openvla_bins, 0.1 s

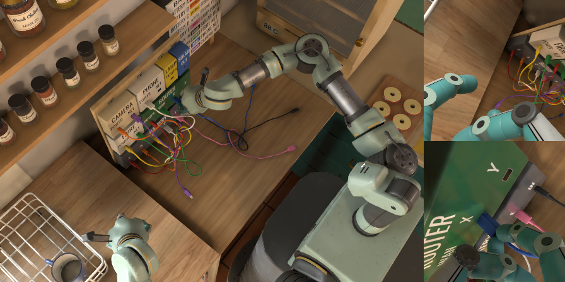R -100 -128 1361, -50 0 87, 59 73 34, 16, tips 0 28 102, 9 6 146, -7 6 146. L -223 203 1051, -30 -17 94, -32 -91 -27, 41, tips 0 -29 102, 24 -14 147, -25 -14 146. Base. Camera 1333, 2 -45 -89

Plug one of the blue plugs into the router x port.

128 128 128 128 128 128 0 128 128 128 128 126 128 128 128 128 128 128 128 128 128 128 73 128 128 128 128 128 128 128 128 128 128 128 128
